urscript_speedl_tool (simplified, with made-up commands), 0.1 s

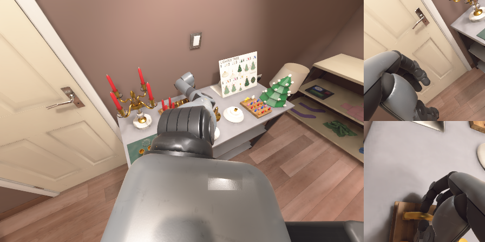R 77 645 772, -32 94 13, 95 31 7, 4, tips 17 29 107, 25 56 109, 6 44 75, -13 40 67. L -467 279 -130, -2 100 1, 39 1 -92, 39, tips 17 -19 124, 26 -75 125, 6 -75 125, -13 -40 67. Base. Head -84 50. Camera 689, 0 77 64, 100 0 0

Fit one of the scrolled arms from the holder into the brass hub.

right: speedl(in_tool([0.000, 0.000, 0.000, 0.00, 0.00, 0.00]), a=5)
right: rq_move(248)
right: set_thumb([0.000, 0.000, 0.000])
right: set_index([-0.001, -0.014, 0.000])
right: set_middle([0.000, 0.000, 0.000])
right: set_ring([0.000, 0.000, 0.000])
left: speedl(in_tool([0.000, 0.000, 0.000, 0.00, 0.00, 0.00]), a=5)
left: rq_move(150)
left: set_thumb([0.000, 0.000, 0.000])
left: set_index([0.000, 0.000, 0.000])
left: set_middle([0.000, 0.000, 0.000])
left: set_ring([0.000, 0.000, 0.000])
set_base([0.000, 0.000, 0.00])
set_head([0.00, 0.00])
